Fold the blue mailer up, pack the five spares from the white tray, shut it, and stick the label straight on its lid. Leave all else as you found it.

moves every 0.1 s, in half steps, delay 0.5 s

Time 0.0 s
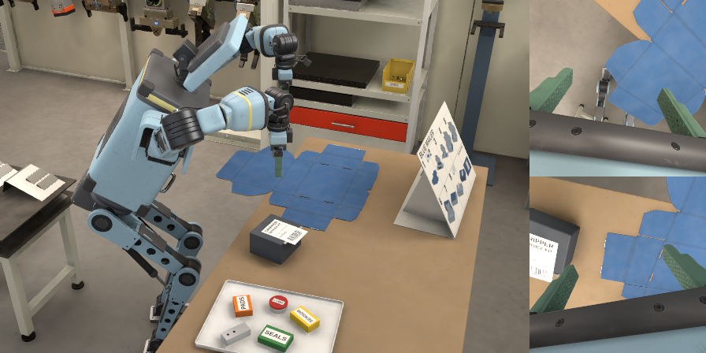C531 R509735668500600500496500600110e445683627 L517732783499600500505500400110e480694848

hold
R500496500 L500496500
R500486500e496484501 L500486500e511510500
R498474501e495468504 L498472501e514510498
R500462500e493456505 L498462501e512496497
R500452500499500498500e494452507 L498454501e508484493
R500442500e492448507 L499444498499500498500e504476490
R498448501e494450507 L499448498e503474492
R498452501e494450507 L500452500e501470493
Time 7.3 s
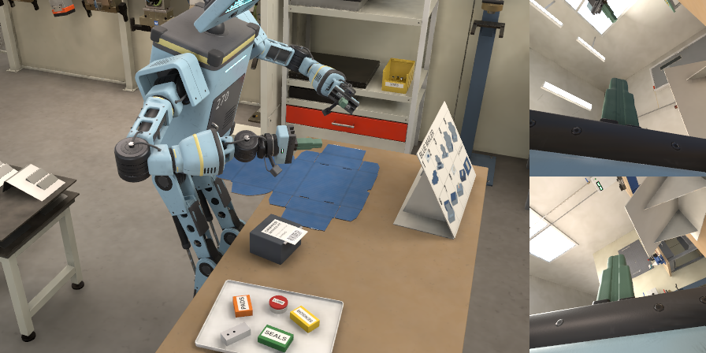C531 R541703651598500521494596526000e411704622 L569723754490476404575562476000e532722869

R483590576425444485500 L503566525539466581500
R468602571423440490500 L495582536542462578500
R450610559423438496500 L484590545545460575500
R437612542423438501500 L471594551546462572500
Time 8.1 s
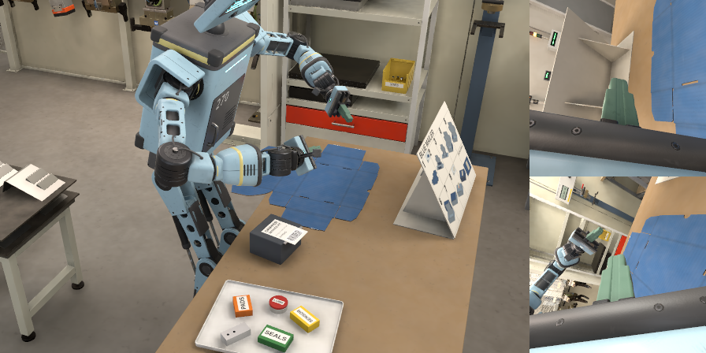C531 R541732690553527580545571446000e437707621 L575742758536535414464591522000e531711877

R434556453427452506500 L445542546553484541500
R442542446430458502500 L450526542555488534500
R453524443435462498500 L455512538552492528500
R465510450442468495500 L463502532548494524500
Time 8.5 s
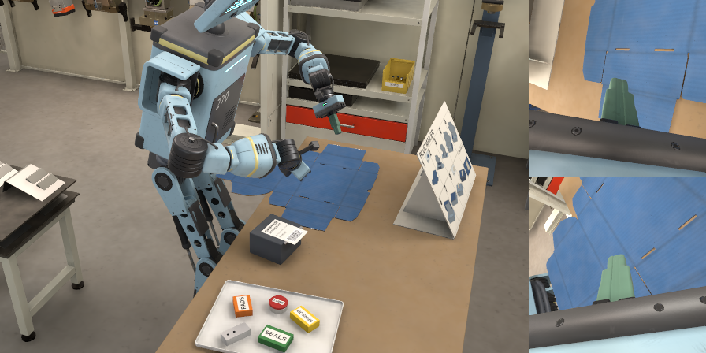C531 R526755693517573566570538440000e447700621 L566760770528578444422552533000e533709876

R482502471464480497500 L481498518531498513500
R494500491 L495500504
hold
R499498503500500500500
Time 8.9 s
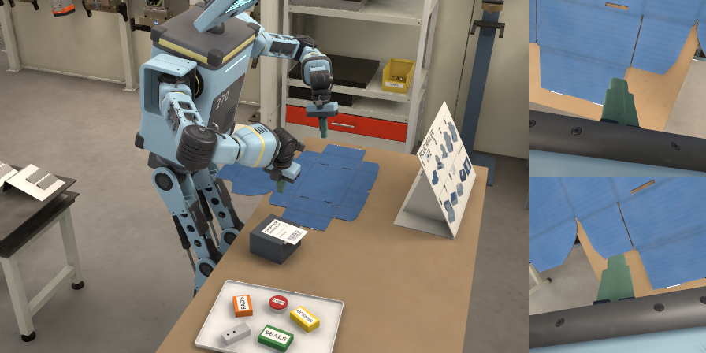C531 R512767683500598522588511454000e454694623 L554768780508598482408514537000e539711867

hold
hold
hold
R518504475498500501500e504492500 L529504508502500499500
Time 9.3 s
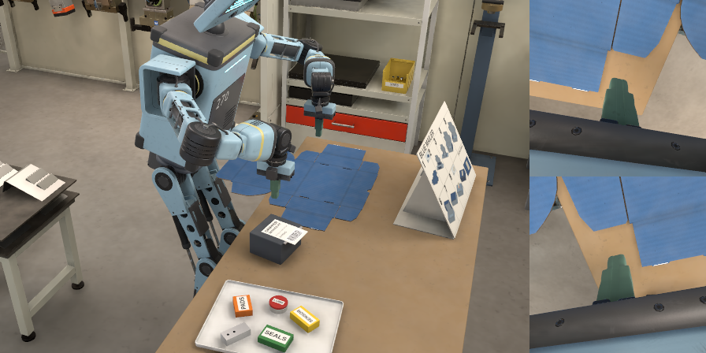C531 R509767677500600500593500464000e456692623 L550767783500600500407500537000e544712860

R537508448494500502500 L561508517506500498500
R554510426493500503500 L587512523507498497500
R563512414493500503500 L599514527507498497500
R561522415493500503500 L595524527507500497500
R550530430493498503500 L580532522507500497500e510498481
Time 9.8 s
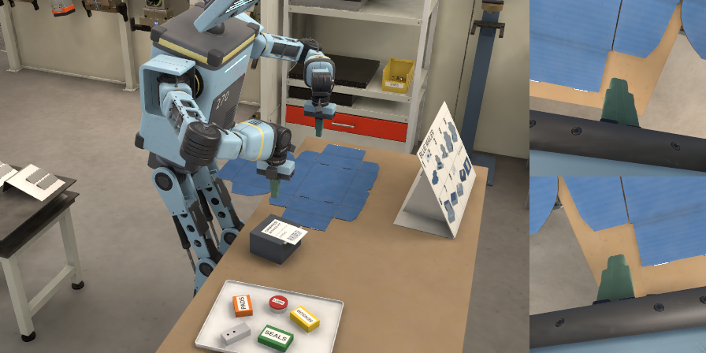C531 R509767677500600500593500464000e456692623 L551767783500600500407500537000e544712860

R533546452494498502500 L554546515507500497500
R519556473494500500500 L532554509505500496500
R507550491 L510552503
R505530502 L502532495
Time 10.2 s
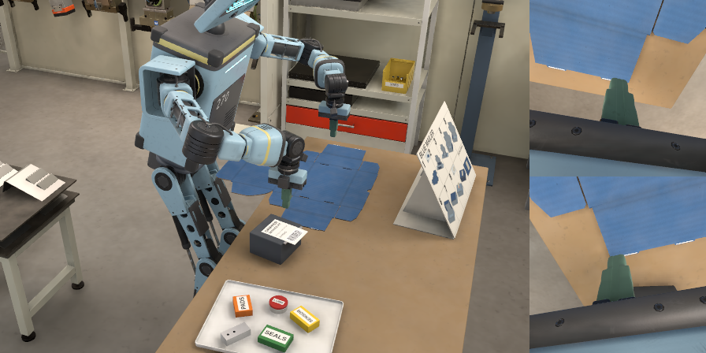C531 R519769662498600495593500464000e459691624 L568770788502600505407500536000e545711859

R507516517 L493516483
R512516530 L489514472
R513516532 L488514470
hold
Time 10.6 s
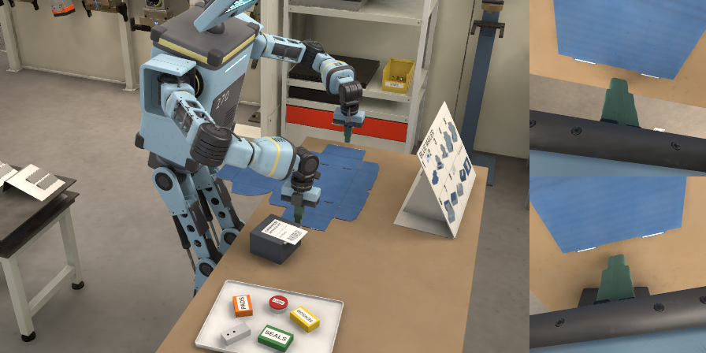C531 R527778651496600491593501464000e464695627 L580779791503600509407499536000e546713854

hold
hold
R505508517 L495506487
R504498516 L495498487
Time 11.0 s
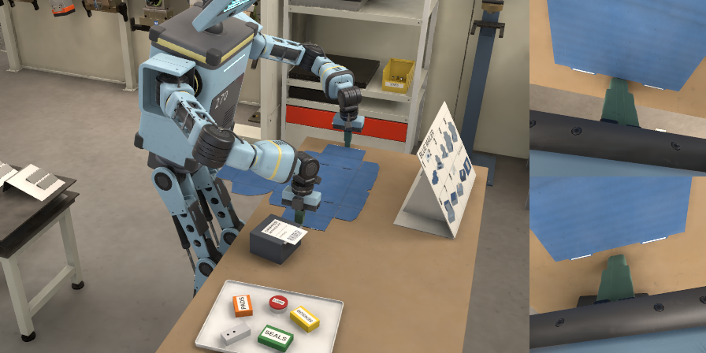C531 R528781652496599488593499463000e466696628 L580782789505599510407501536000e547715852

R505486513510498498500 L494486485493500503500
R506472515513498495500e488484492 L494472485489500504500
R507464519518500491500e480480489 L493464481483502505500
R507466523524500490500 L490466476475502508500
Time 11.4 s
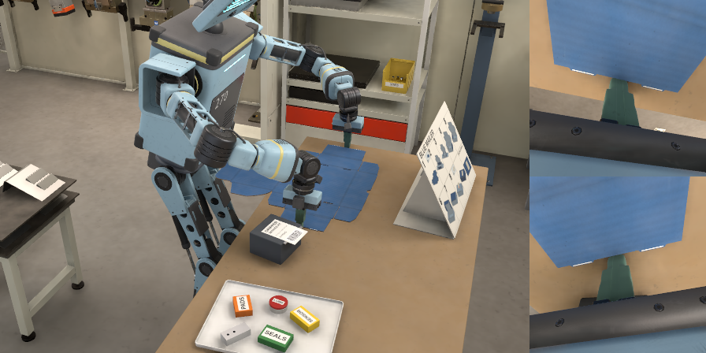C531 R528781653496599488593499463000e467696628 L579782788505599511407501535000e547715851

R509466529529498491500 L488466470472502511500
R511468532529498491500 L487468467472502511500
R513472538526500490500 L485470463474502510500
R512474534520500492500 L487474467480500508500
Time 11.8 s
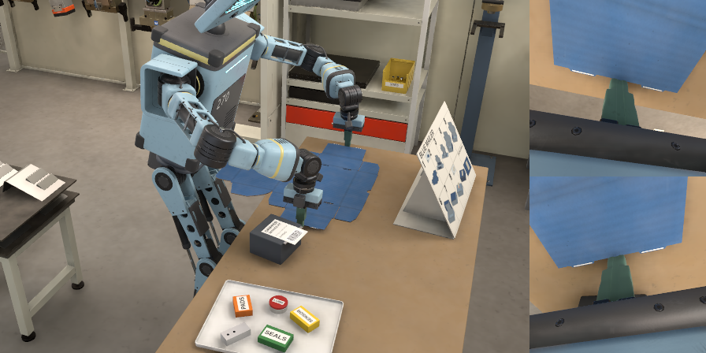C531 R529778653496600491593500464000e465695627 L579779788503600509406500535000e547714853

R500480504507500497500 L497480497494500502500
R487486473493500503500 L508486529507500497500
R476482467485500506500 L505484543515500494500
R464476480483500507500 L486478540517500493500
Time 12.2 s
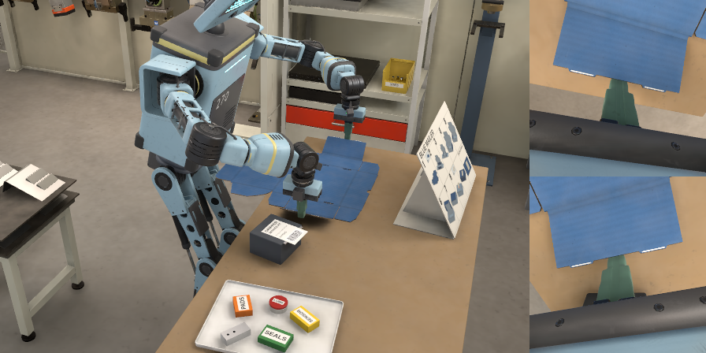C531 R530770657503600508593500464000e460693624 L578772784497600492407500536000e546712857

R432480530483500507500 L429480522517500493500e492480523
R406494577483500507500 L379494504517500495500
R418526606483500507500e525504509 L368526473516500496500
R447558610485500506500e567522527 L387560451514500497500
